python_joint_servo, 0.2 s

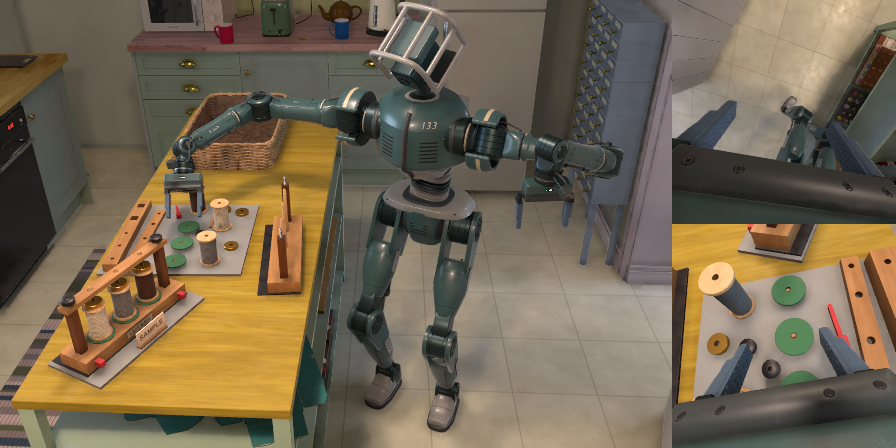R joints 93 85 -103 68 -48 54 -62, 500 -569 102, 59 34 -73, 50 -87 0, 82. L joints 114 97 -87 120 -79 115 -126, 289 441 219, 0 1 -100, 48 -87 -1, 110. Torso joints 410. Base. Camera 1911 735 1179, -75 -41 -52, -47 88 -3
right.servo_j([1.616, 1.478, -1.801, 1.194, -0.836, 0.941, -1.081])
right.gripper.move(0.082)
left.servo_j([1.995, 1.687, -1.523, 2.093, -1.379, 2.000, -2.191])
left.gripper.move(0.110)
torso.move(0.410)
base.move(0.000, 0.000, 0.000)

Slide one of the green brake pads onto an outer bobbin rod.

right.servo_j([1.578, 1.467, -1.821, 1.204, -0.856, 0.853, -1.012])
